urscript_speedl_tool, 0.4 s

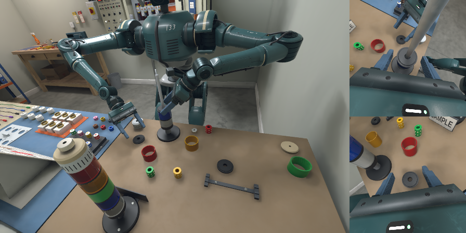R -231 439 513, 51 66 -54, -73 2 -68, 74. L -84 346 539, -74 67 4, 6 0 100, 74. Base. Camera 500, -8 60 80, 99 13 0

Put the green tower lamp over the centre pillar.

speedl(in_tool([0.000, 0.000, 0.000, 0.00, 0.00, 0.00]), a=5) # right
rq_move(83) # right
speedl(in_tool([-0.010, -0.068, -0.081, 0.08, 0.01, -0.07]), a=5) # left
rq_move(144) # left
set_base([0.000, 0.000, 0.000])
